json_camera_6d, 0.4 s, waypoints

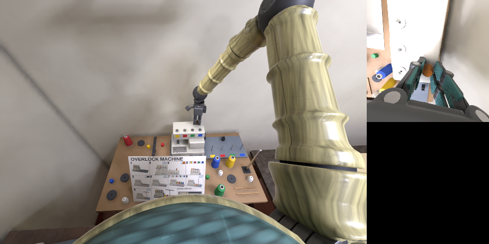R 97 -6 952, 0 70 72, 13 -71 69, 24. Base. Head -13 46. Camera 921, 0 -70 -72
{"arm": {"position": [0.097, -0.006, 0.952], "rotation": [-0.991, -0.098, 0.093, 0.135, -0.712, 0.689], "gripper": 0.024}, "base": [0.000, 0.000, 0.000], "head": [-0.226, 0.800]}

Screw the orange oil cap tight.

{"arm": {"position": [0.096, -0.007, 0.951], "rotation": [-0.989, -0.109, 0.103, 0.150, -0.710, 0.688], "gripper": 0.038}, "base": [0.000, 0.000, 0.000], "head": [-0.225, 0.800]}
